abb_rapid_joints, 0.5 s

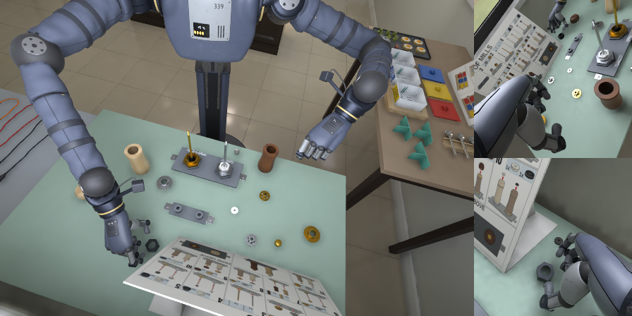R joints 84 30 -121 66 88 -15 52, 692 -148 32, -1 41 -91, 100 2 0, 31, tips 16 15 107, 16 79 108, 6 43 74, -10 40 66, -22 39 59. L joints 35 71 -30 114 90 -67 -18, 472 298 193, -1 0 -100, -64 77 0, 30, tips 15 -16 107, 16 -77 108, 6 -44 74, -10 -40 66, -21 -39 59. Torso joints 770. Base. Camera 847 41 711, -55 8 -83, 1 100 9
T_ROB_R: MoveAbsJ [84.2,29.9,-120.9,65.7,87.8,-14.6,52.1], vmax, fine, tool0;
T_ROB_R: g_MoveTo 31.0;
T_ROB_R: Set_thumb [15.9,15.1,107.4];
T_ROB_R: Set_index [15.8,78.8,107.9];
T_ROB_R: Set_middle [6.4,43.5,74.3];
T_ROB_R: Set_ring [-9.7,40.0,66.0];
T_ROB_R: Set_little [-21.5,38.8,59.3];
T_ROB_L: MoveAbsJ [35.2,71.4,-29.7,113.8,90.0,-67.2,-18.4], vmax, fine, tool0;
T_ROB_L: g_MoveTo 29.6;
T_ROB_L: Set_thumb [15.5,-16.0,106.8];
T_ROB_L: Set_index [15.9,-77.4,107.8];
T_ROB_L: Set_middle [6.1,-43.8,74.0];
T_ROB_L: Set_ring [-9.8,-40.1,65.8];
T_ROB_L: Set_little [-21.2,-39.1,59.4];
Set_torso [769.7];
Set_base [0.0,0.0,0.0];

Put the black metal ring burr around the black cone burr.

T_ROB_R: MoveAbsJ [82.7,28.8,-120.8,64.1,86.8,-13.8,52.8], vmax, fine, tool0;
T_ROB_R: g_MoveTo 26.9;
T_ROB_R: Set_thumb [15.9,18.1,106.9];
T_ROB_R: Set_index [15.8,75.7,107.4];
T_ROB_R: Set_middle [6.4,43.5,74.4];
T_ROB_R: Set_little [-20.6,38.8,58.5];
T_ROB_L: MoveAbsJ [35.3,71.3,-29.8,113.7,90.0,-67.3,-18.4], vmax, fine, tool0;
T_ROB_L: g_MoveTo 30.0;
T_ROB_L: Set_thumb [15.7,-15.7,106.7];
T_ROB_L: Set_index [15.9,-77.4,107.7];
T_ROB_L: Set_middle [6.1,-43.8,74.1];
T_ROB_L: Set_ring [-9.8,-40.0,65.8];
T_ROB_L: Set_little [-20.9,-39.0,59.3];
Set_base [0.1,0.0,0.0];
